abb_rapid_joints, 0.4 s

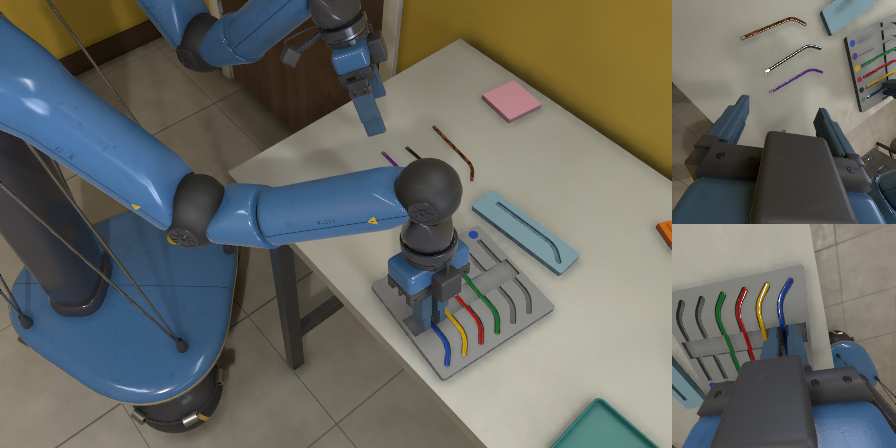R joints 11 35 83 -9 -110 42, 633 -355 24, 11 -17 -98, -83 -56 0, 14. L joints -28 30 108 0 -113 29, 560 -44 110, 36 -20 -91, -4 -98 20, 94. Torso joints 536. Camera 514 -757 784, -1 59 -81, 100 2 0
T_ROB_R: MoveAbsJ [10.9,35.5,82.7,-8.9,-109.8,41.7], vmax, fine, tool0;
T_ROB_R: g_MoveTo 13.9;
T_ROB_L: MoveAbsJ [-28.4,30.0,107.8,0.1,-113.5,28.5], vmax, fine, tool0;
T_ROB_L: g_MoveTo 94.0;
Set_torso [535.6];

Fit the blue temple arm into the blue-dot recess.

T_ROB_R: MoveAbsJ [10.9,35.2,82.3,-8.9,-109.0,41.8], vmax, fine, tool0;
T_ROB_R: g_MoveTo 0.0;
